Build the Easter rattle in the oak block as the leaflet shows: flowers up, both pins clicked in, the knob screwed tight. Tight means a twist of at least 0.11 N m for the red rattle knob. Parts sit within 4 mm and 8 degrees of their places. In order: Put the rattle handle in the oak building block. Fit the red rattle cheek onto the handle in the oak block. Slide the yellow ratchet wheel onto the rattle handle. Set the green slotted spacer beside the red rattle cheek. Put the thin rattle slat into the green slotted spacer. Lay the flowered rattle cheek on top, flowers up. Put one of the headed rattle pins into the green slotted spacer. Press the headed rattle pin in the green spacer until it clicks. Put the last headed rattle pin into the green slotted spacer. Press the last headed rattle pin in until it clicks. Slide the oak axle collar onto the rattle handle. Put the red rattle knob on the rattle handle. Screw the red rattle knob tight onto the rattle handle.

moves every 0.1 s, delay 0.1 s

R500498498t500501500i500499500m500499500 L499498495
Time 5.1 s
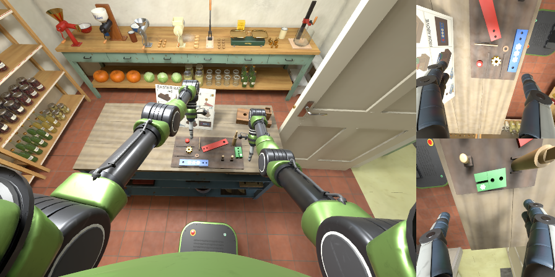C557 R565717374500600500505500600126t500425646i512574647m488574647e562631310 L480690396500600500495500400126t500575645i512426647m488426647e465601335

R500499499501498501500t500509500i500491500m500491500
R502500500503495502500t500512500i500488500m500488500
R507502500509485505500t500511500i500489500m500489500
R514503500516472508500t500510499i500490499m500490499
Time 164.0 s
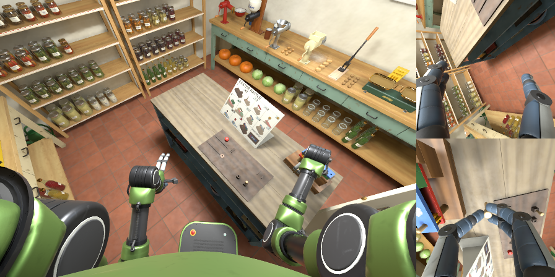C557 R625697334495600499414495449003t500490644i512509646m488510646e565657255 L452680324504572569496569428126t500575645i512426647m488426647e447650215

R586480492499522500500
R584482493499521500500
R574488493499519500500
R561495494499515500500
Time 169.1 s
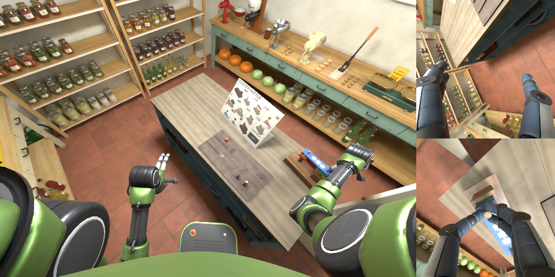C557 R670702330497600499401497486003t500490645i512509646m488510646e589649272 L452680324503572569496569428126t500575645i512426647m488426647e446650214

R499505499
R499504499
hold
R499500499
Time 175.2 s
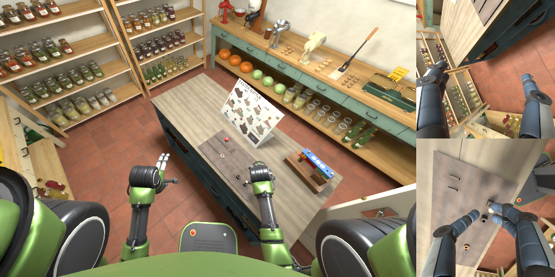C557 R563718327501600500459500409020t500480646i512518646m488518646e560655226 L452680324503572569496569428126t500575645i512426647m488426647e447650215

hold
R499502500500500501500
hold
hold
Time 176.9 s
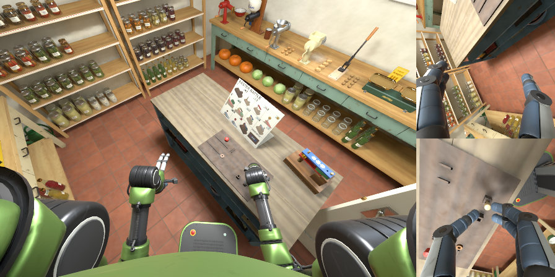C557 R560723327500600500463500407020t500480646i512518646m488518646e561655226 L452680324503572569496569428126t500575645i512426647m488426647e447650215

R500522499
R500516499
hold
hold
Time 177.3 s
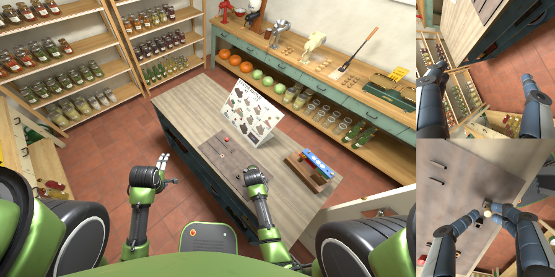C557 R560730327500600500463500407020t500480646i512518646m488518646e560656227 L452680324503572569496569428126t500575645i512426647m488426647e447650215

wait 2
Rt500506499i500495500m500496500
hold
Rt500506500m500496500
Rt500504500i500495500m500496500
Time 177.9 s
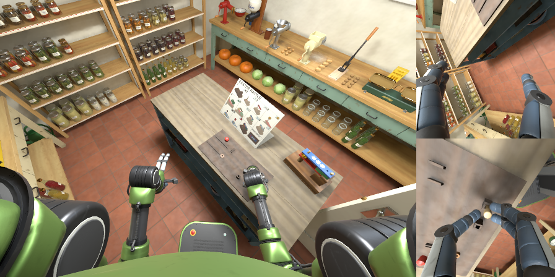C557 R560730327500600500463500407014t500484645i512515647m488516646e560656227 L452680324503572569496569428126t500575645i512426647m488426647e447650215

Rt500504500i500495500m500496500
Rt500505500i500495500m500496500
Rt500499500i500498500m500495500
Rt500503499i500498499m500498499
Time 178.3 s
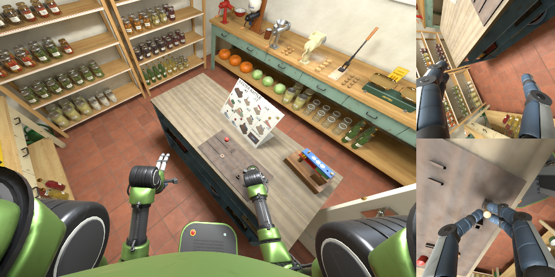C557 R560730327500600500463500407006t500488646i512511647m488512647e560656227 L452680324503572569496569428126t500575645i512426647m488426647e447650215

Rt500506497i500495498m500496498
Rt500511495i500493497m500495497
Rm500494497
Ri500493497m500493497
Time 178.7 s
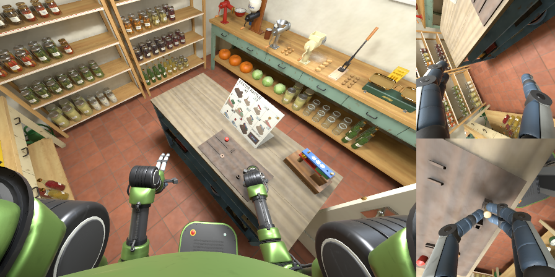C557 R560730327500600500463500407004t500489645i512510647m488511646e560656227 L452680324503572569496569428126t500575645i512426647m488426647e447650215

Rt500508497
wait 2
R500497500
R500493500
R500482499
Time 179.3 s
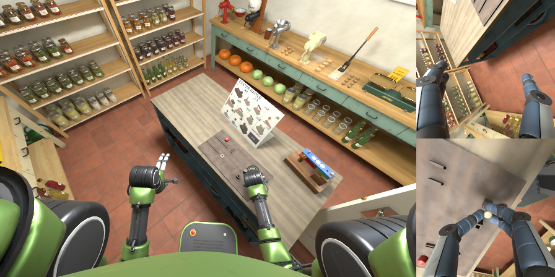C557 R560730327500600500463500407003t500490645i512509646m488511646e560656227 L452680324503572569496569428126t500575645i512426647m488426647e447650215

R500471499
R504463499500501500500
R511460500500503500500
R530463501499508501500
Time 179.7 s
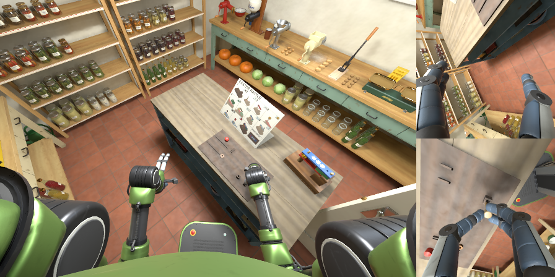C557 R561721327500600500462500407003t500490645i512509646m488511646e561655226 L452680324503572569496570428126t500575645i512426647m488426647e447650215

R550467503499514501500
R568472505499519501500
R579476505499522501500
R584477506499524500500
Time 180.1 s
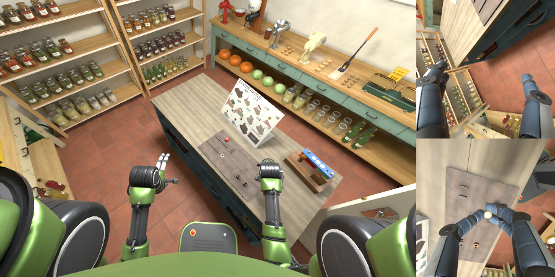C557 R577710329499600500448499414002t500490645i512509646m488511646e557656227 L452680324503572569496570428126t500575645i512426647m488426647e447650215

R586478505499524500500
R587478505499524500500
R587478505499524500500
R587478505498525500500
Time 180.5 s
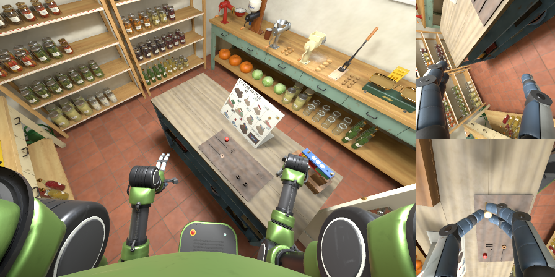C557 R604703331497600500427497431002t500490645i512509646m488511646e556657239 L452680324503572569496569428126t500575645i512426647m488426647e447650215

R587477505498525500500
R587477505498525500500
R587477505499524500500
R587478505499524500500
